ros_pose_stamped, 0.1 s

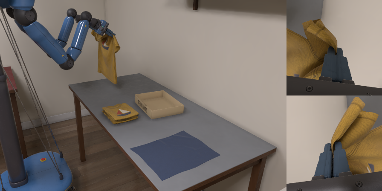R 637 -105 1277, 82 0 -57, -57 1 -82, 7. L 641 209 1277, 82 -1 -57, 57 -1 82, 3. Base. Camera -118 -1723 1553, 49 78 -38, 85 -53 1
right_pose: {position: {x: 0.6374, y: -0.1053, z: 1.2770}, orientation: {x: -0.624, y: 0.629, z: -0.328, w: 0.329}}
right_gripper: {position: 0.0070}
left_pose: {position: {x: 0.6406, y: 0.2094, z: 1.2771}, orientation: {x: 0.631, y: 0.623, z: 0.326, w: 0.328}}
left_gripper: {position: 0.0026}
base: {forward: 0.0000, left: 0.0000, turn_left: 0.000}

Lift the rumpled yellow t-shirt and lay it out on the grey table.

right_pose: {position: {x: 0.6365, y: -0.1068, z: 1.2774}, orientation: {x: -0.623, y: 0.629, z: -0.328, w: 0.329}}
right_gripper: {position: 0.0054}
left_pose: {position: {x: 0.6397, y: 0.2080, z: 1.2780}, orientation: {x: 0.631, y: 0.622, z: 0.327, w: 0.328}}
left_gripper: {position: 0.0000}
base: {forward: -0.0029, left: -0.0180, turn_left: 0.051}
